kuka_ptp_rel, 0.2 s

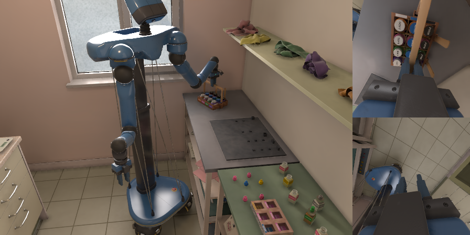R joints 45 1 116 0 -113 -45, 336 -469 972, 5 -5 -100, 0 -100 5, 30. L joints 99 36 78 0 -113 68, -9 762 1044, 0 2 -100, 23 97 2, 13. Torso joints 780. Base. Camera 1265 -988 1947, -61 61 -50, 71 70 -2

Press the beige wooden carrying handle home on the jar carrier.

R: PTP_REL {A1 0.01, A2 -0.06, A3 0.10, A4 0.01, A5 -0.02, A6 -0.01}
L: PTP_REL {A1 0.09, A2 0.45, A3 -1.41, A4 -0.06, A5 0.14, A6 -0.13}
L: GRIP(0.0)
